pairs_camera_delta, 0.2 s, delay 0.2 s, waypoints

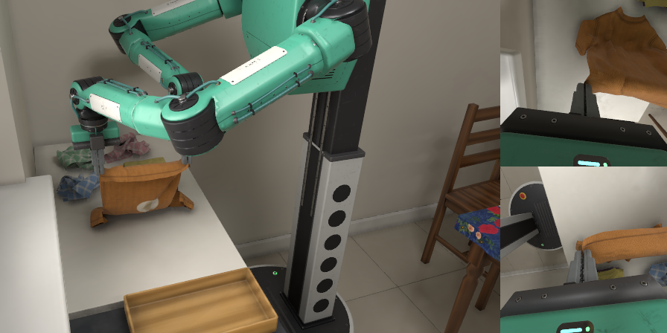R -175 -21 1330, -6 87 49, -92 14 -36, 3. L -390 6 1245, -6 87 49, 92 -14 36, 1. Base. Camera 1633, 7 -87 -49

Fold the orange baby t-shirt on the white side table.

R: position x=+2 y=+6 z=-2 rotation rx=-0.6 ry=-0.4 rz=-0.1 grip=-2 | L: position x=+2 y=+6 z=-2 rotation rx=+0.1 ry=-0.2 rz=+0.0 grip=-1 | base forward=+0 left=+0 turn_left=+0.0
